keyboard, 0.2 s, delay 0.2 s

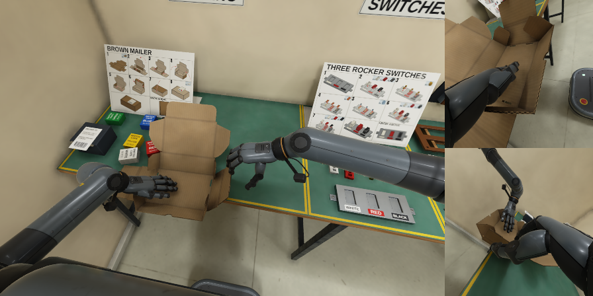R 57 547 337, -31 95 3, -94 -31 15, 38, tips 64 20 116, 26 72 125, 6 78 128, -15 73 121. L -260 687 296, -3 98 -18, -81 -13 -57, 28, tips 58 -103 74, 33 -143 97, 6 -153 101, -22 -143 97. Base. Head 10 52. Camera 1515, 0 79 62, 100 0 0

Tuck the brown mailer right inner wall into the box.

R> a1 w1 j1 x1 thumb -7 0 2 middle 0 -3 -2 L> x15 ring 0 -3 -3
